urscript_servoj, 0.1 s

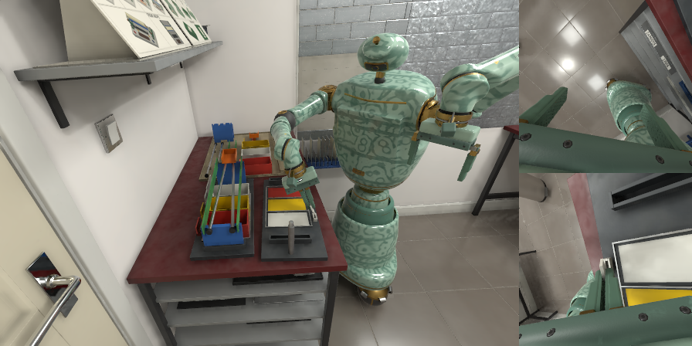R joints 95 2 -81 56 -110 97 -27, 568 70 76, -17 37 -91, 73 -58 -37, 3. L joints 12 139 8 123 160 -83 52, 384 331 249, 1 0 -100, 0 -100 0, 110. Torso joints 238. Base. Camera 1091 498 592, -52 -70 -50, -78 62 -6
servoj([1.6542, 0.0273, -1.4184, 0.9741, -1.9168, 1.6992, -0.4674]) # right
rq_move(249) # right
servoj([0.2154, 2.4200, 0.1386, 2.1409, 2.7921, -1.4548, 0.9096]) # left
rq_move(0) # left
set_torso([0.238])
set_base([0.000, 0.000, 0.0000])

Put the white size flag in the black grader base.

servoj([1.6370, 0.0275, -1.4216, 0.9854, -1.9222, 1.6818, -0.4539]) # right
rq_move(255) # right
set_base([0.000, 0.000, -0.0003])
